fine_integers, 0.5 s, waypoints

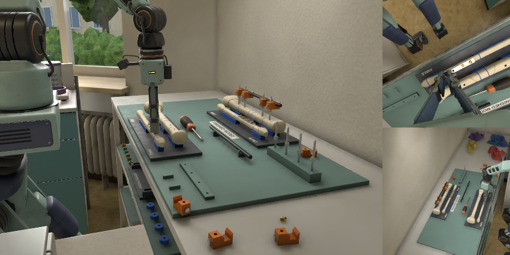R 346 67 81, 1 0 -100, 25 97 1, 9. Base. Camera 130 -842 357, 32 90 -29, 94 -34 0
34632,6720,8071,4020,31072,95,926,0,0,0

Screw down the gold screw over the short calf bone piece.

34629,6696,7978,562,31337,103,1647,-11,11,0
